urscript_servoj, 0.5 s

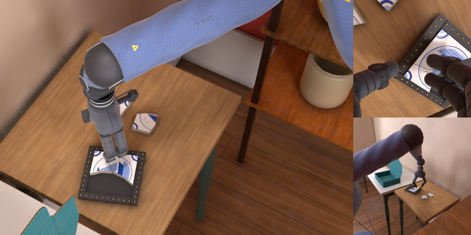R joints 119 -1 -116 91 -63 29 10, 724 198 73, -1 0 -100, -99 13 1, 38, tips 0 -31 176, 15 30 178, -15 30 177. Torso joints 507. Base. Camera 47 484 1311, 44 -32 -84, -56 -83 2
servoj([2.0850, -0.0181, -2.0194, 1.5951, -1.0943, 0.5065, 0.1822])
rq_move(191)
set_thumb([0.000, -0.031, 0.176])
set_index([0.015, 0.030, 0.178])
set_middle([-0.015, 0.030, 0.177])
set_torso([0.507])
set_base([0.000, 0.000, 0.0000])

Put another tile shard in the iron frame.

servoj([2.1727, 0.1097, -2.2061, 1.7050, -0.9364, 0.5210, -0.6187])
rq_move(187)
set_thumb([0.000, -0.032, 0.177])
set_index([0.015, 0.031, 0.178])
set_middle([-0.015, 0.031, 0.178])
set_base([0.000, 0.000, 0.0006])
